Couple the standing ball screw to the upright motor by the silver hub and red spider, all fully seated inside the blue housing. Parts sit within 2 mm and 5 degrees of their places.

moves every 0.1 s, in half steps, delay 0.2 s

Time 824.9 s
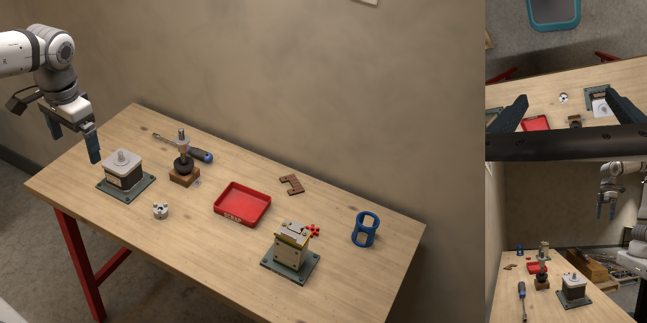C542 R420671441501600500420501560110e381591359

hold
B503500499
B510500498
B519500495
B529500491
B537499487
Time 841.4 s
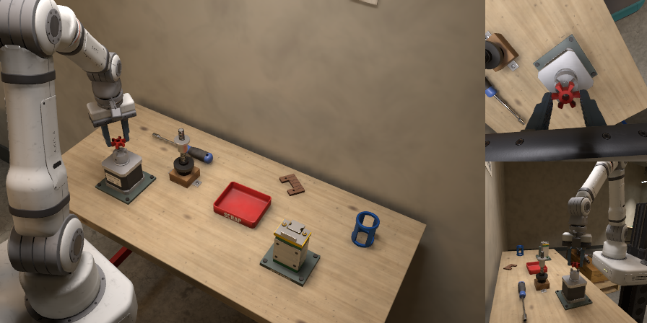C542 R422719503500600500412500452038e416598433

R503510500501500501500
R503520500504500502500
R501522499504500502500
R500518500504500502500
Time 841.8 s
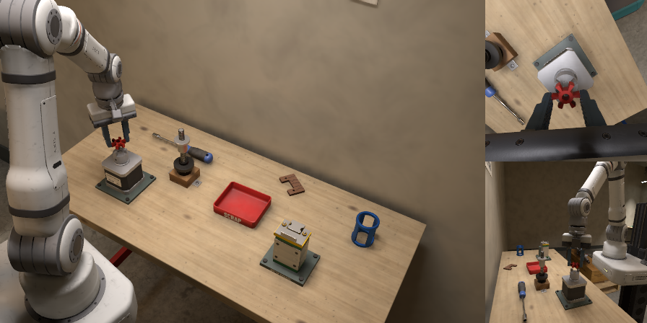C542 R422720503499600501412500452038e416598433

R499516499
R500518500
R500516500
R500514500
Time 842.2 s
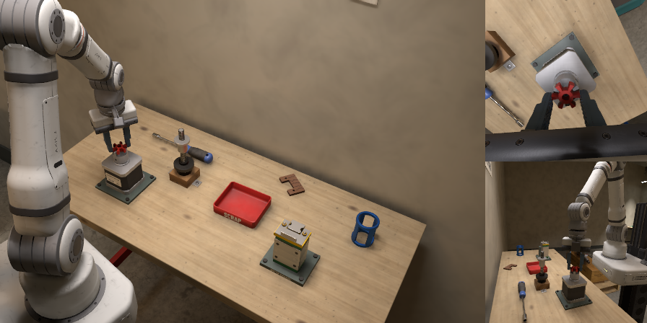C542 R422724502498600503412500452038e417599435

R500508500
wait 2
R500502500
R500500500500500500511
hold
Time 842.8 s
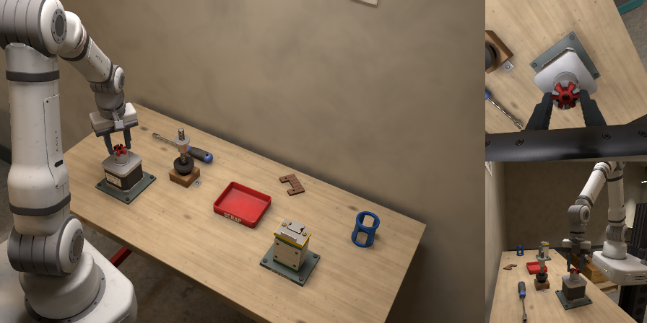C542 R422726503498600503412500452038e417600436

hold
hold
R500496500
R500476500
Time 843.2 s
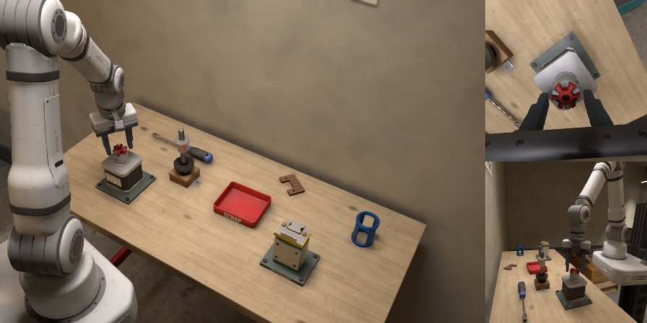C542 R422726503498600503412500452049e417600436

R506456498
R538442488500502500500
R575444476500502500504
R610466467500504500500
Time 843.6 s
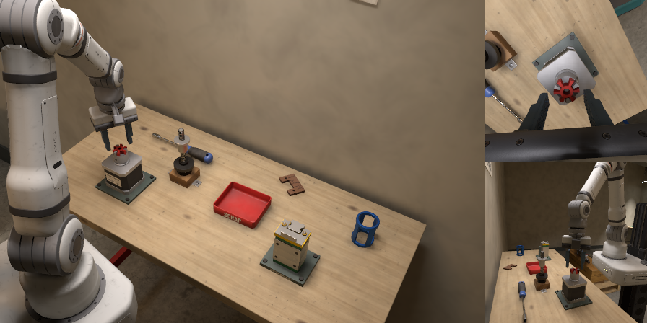C542 R423720502498600504412500452049e416598433

R630492460499504499506
R639508458497506500500
R641510458499506499503
R641510458499506499500
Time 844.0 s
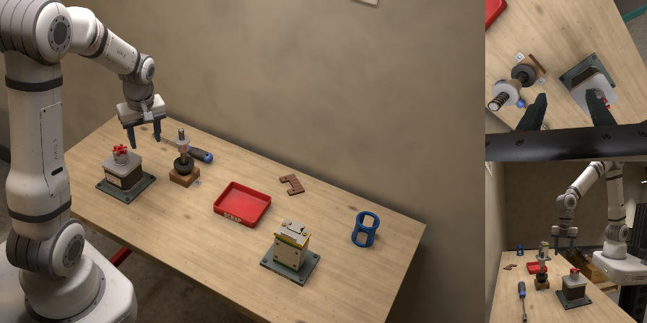C542 R442714496498600504411500454055e422596426

R641510458
R641510458499504499500
R643510456497506497505
R641510458497506497500
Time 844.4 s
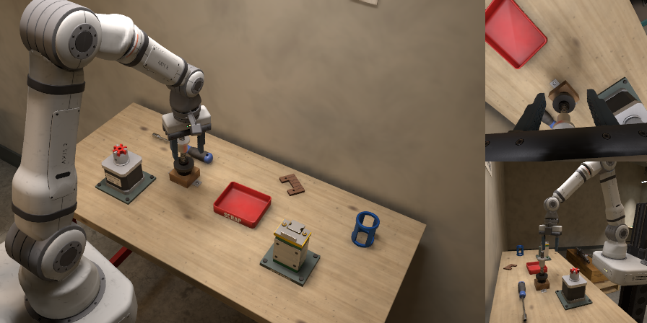C542 R471716488498600503409499458058e433598426

R641510458499506499500
R643510459
R643510456500504497504
R643510456499506496500
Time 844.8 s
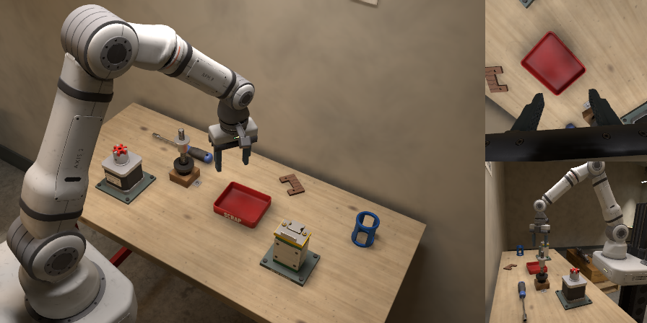C542 R503718478498600502408499462063e446602427

R641510458497506497503
R643510459499506499500
R643510459
R644510458499504499500
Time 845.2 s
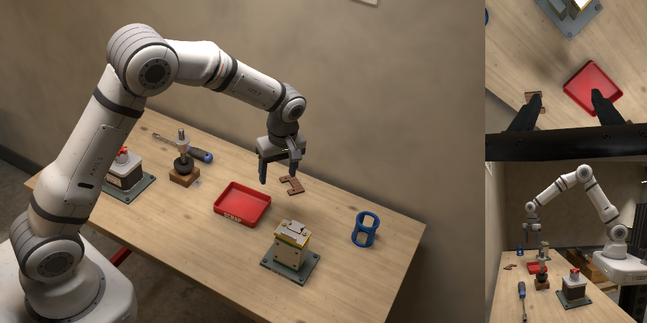C542 R532720469499600501406499465070e463610427

R643510459499506499505
R643510459499506499500
R640512459500504497500
R629528461500504497500
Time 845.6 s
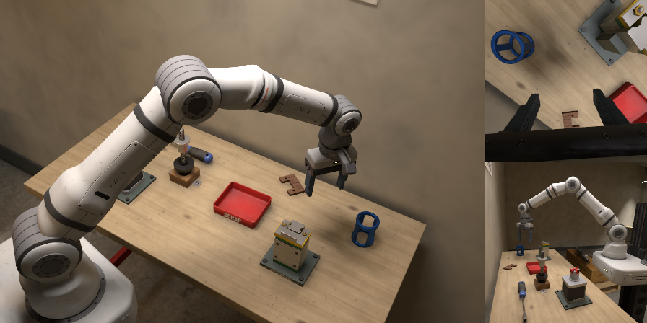C542 R561721461499600501405499468075e480624426

R608546468499504499500
R568556483
R530550495
R506530500
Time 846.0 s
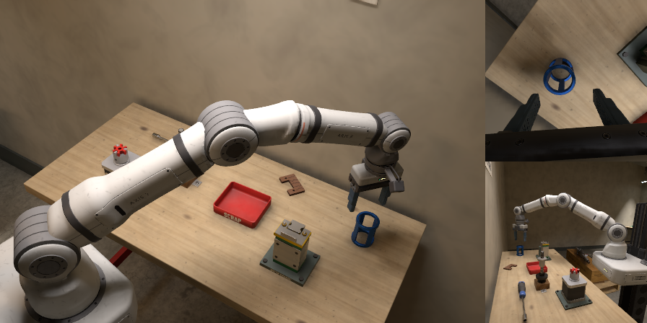C542 R583726454499600500404499471075e497646424

hold
hold
hold
hold
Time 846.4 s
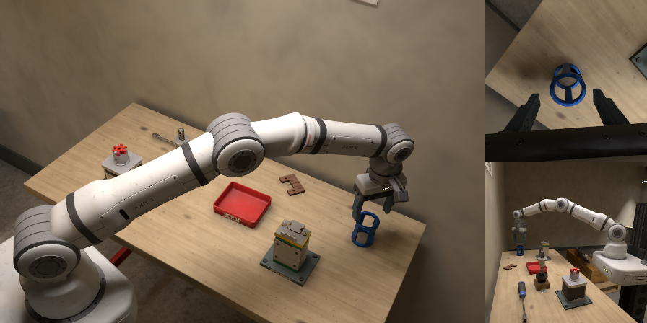C542 R587733453500600500404499471075e501653425

hold
R499514499
R495532497499500499500
R495548497
R497550500
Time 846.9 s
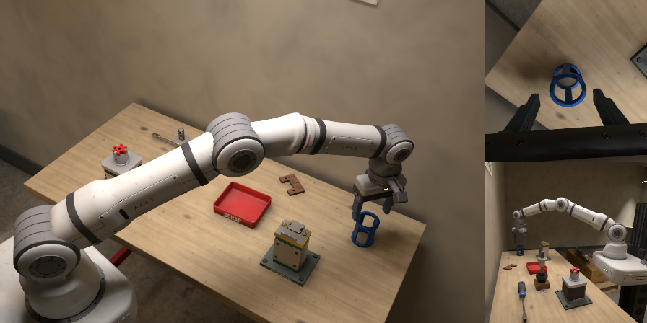C542 R587735453500600500404500471075e501653425

R500544500
R500532500
R500516500
R500506500
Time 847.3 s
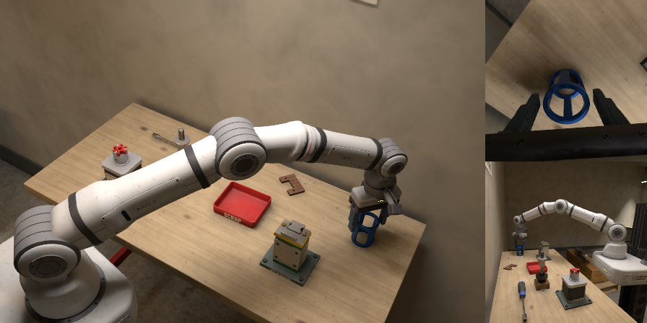C542 R586744453500600499404500471075e502656425

hold
R500498500500500500460
R500498500500500500460
R500498500500500500460
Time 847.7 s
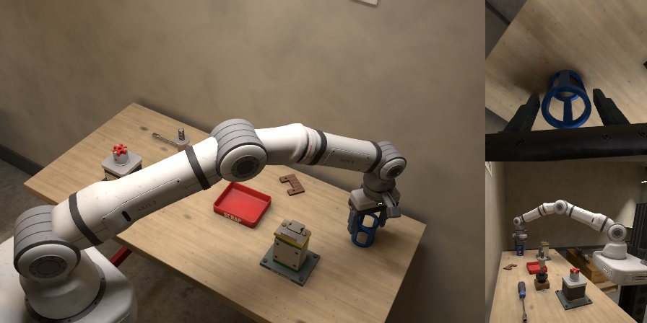C542 R586746453500600499404500471075e502657425

hold
hold
R500500500500500500460
R500500500500500500460
R500500500500500500490
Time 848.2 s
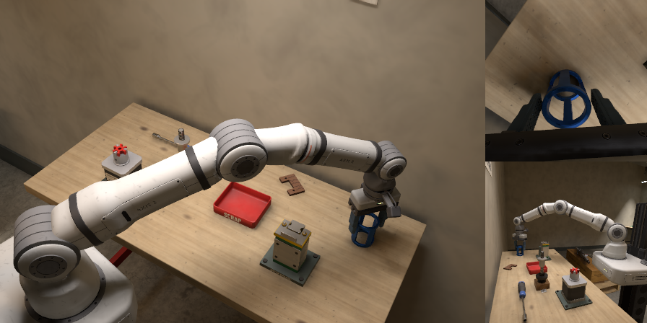C542 R586746453500600499404500471069e502657425

R500500500500500500490
R500500500500500500490
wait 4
R497478500
R491454502
R461428510
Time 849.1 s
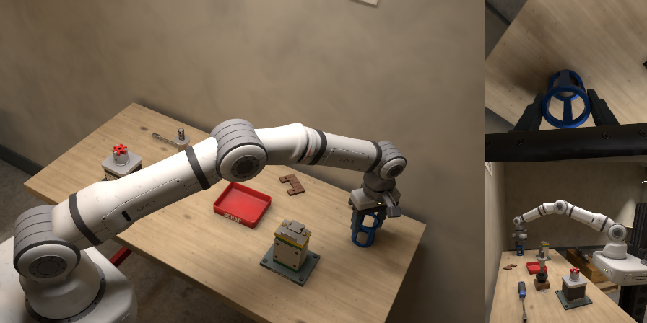C542 R586746453500600499404500471058e502657425

R425422521500502500500
R393426533
R376440538
R367456540
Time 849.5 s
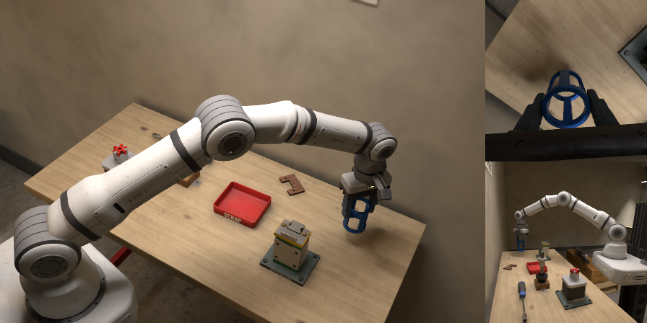C542 R576732456501600499404501472058e496644425

R364462540
R362468540500502503500
R362470540
R363474541
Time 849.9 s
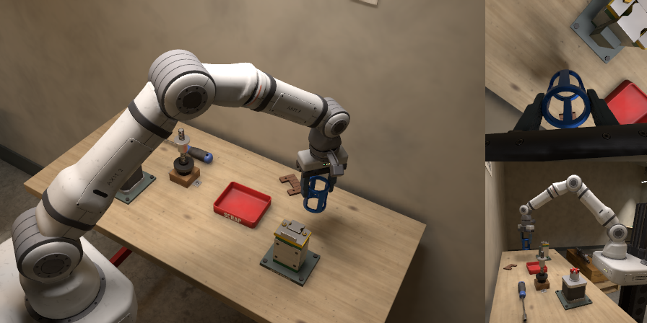C542 R550723464501600499404501472058e478622427

R363472541500502500500
R363472541
R363472541
R363474541500502503500
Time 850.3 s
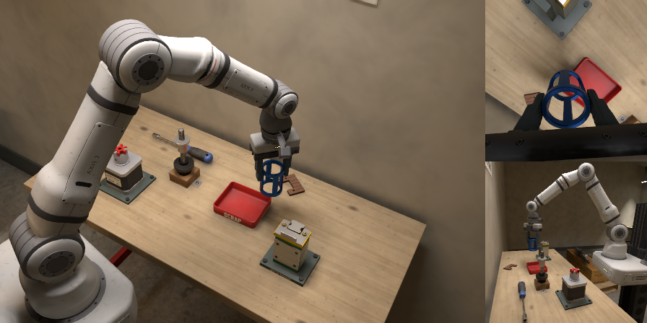C542 R522718472501600499404501473058e460609427

R363472544
R363472544
R361472542
R363472541
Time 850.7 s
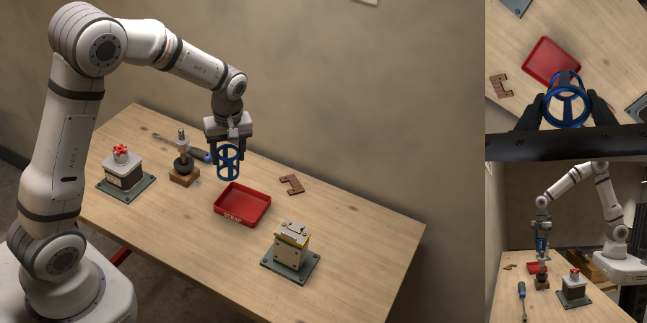C542 R494712480501600499403501474058e443600426

R364472543500502503500
R363472544
R363474544
R363478544
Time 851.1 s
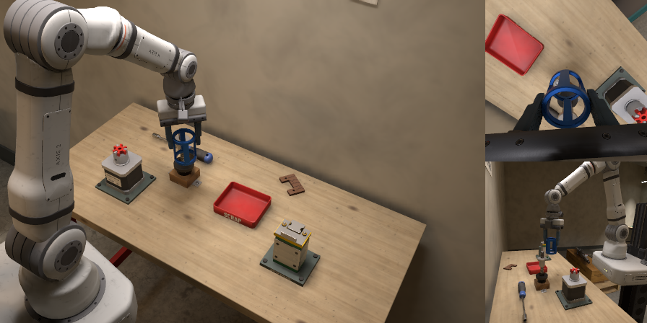C542 R466707488501600499403500475058e429596422

R363484544500502500500
R368496541
R381508538
R418524527500500503500
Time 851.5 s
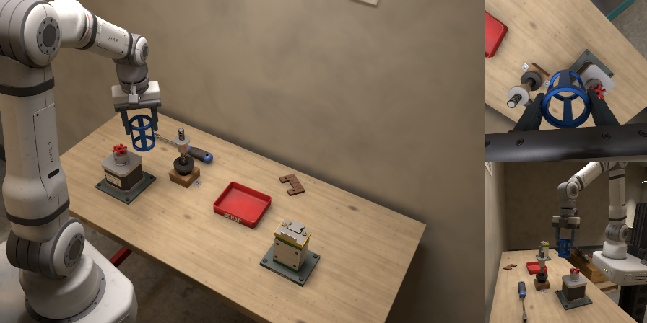C542 R438703497501600499403501476058e419594420

R455532518
R484524509
R494510502
hold
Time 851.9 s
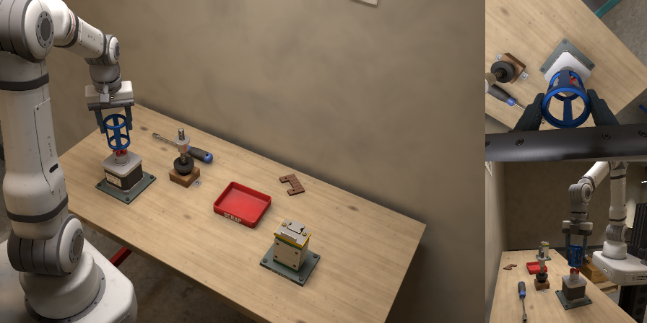C542 R423708501500600499403500476058e415595425

hold
R501512501
R501526501
R500538500501500499500
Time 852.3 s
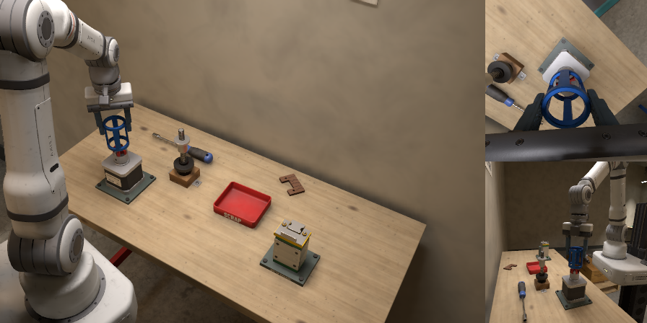C542 R423708502500600499403500476058e415596426

R500540500
R499540499
R500538500
R500530500
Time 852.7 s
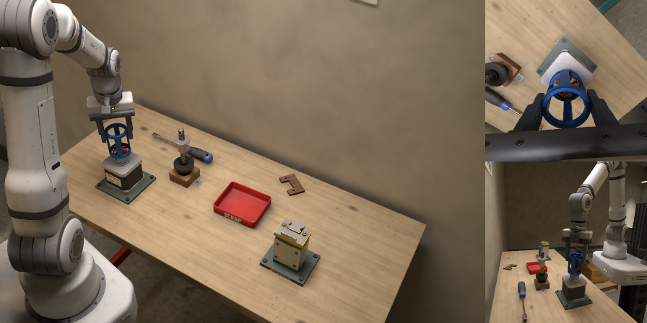C542 R423715502501600500403501476058e416597430

R500522500
R499516499
R500516500
hold
